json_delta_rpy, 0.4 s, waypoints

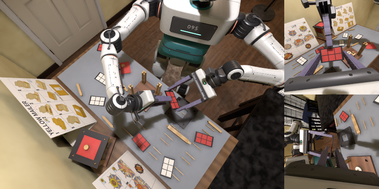R 494 -20 247, -47 64 -61, 36 -49 -80, 28. L 465 19 226, 47 -64 -61, -81 -59 0, 99. Base. Camera 717 -52 894, -32 -12 -94, -31 95 -1

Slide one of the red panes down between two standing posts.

{"right": {"position": {"x": -13.7, "y": 18.0, "z": -18.2}}, "left": {"grip": 0.70}, "base": {"forward": -0.2, "left": 0.0, "turn_left": 0.0}}
